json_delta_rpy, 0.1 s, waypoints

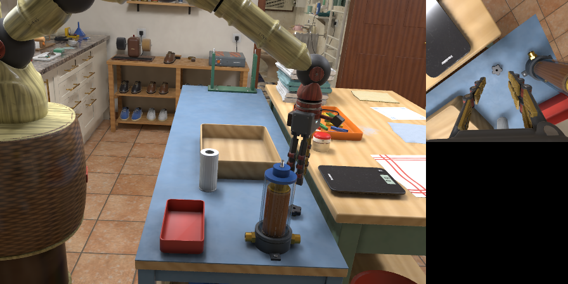R 764 -251 137, 1 0 -100, -74 -67 0, 58. Base. Camera 241 -1096 597, 28 88 -37, 96 -28 5

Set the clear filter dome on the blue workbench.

{"arm": {"position": {"x": -11.5, "y": -11.2, "z": 71.9}, "rotation": {"roll": 0.0, "pitch": 0.4, "yaw": -0.4}}, "base": {"forward": 0.5, "left": -0.9, "turn_left": 0.0}}
